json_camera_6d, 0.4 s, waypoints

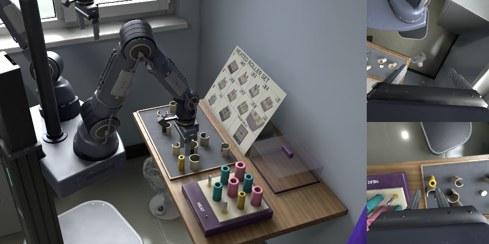R 6 97 1592, -2 80 60, -35 -57 74, 37. L -385 -371 1792, -2 80 60, -62 -48 62, 110. Base. Camera 1161, 2 -80 -60
{"right": {"position": [0.006, 0.097, 1.592], "rotation": [-0.936, 0.197, -0.291, -0.351, -0.567, 0.745], "gripper": 0.037}, "left": {"position": [-0.385, -0.371, 1.792], "rotation": [-0.783, 0.361, -0.507, -0.622, -0.483, 0.616], "gripper": 0.110}, "base": [0.000, 0.000, 0.000]}

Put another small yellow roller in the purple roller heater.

{"right": {"position": [-0.006, 0.108, 1.617], "rotation": [-0.936, 0.194, -0.292, -0.350, -0.572, 0.742], "gripper": 0.037}, "left": {"position": [-0.384, -0.371, 1.792], "rotation": [-0.783, 0.361, -0.507, -0.622, -0.482, 0.617], "gripper": 0.110}, "base": [0.000, 0.000, 0.000]}
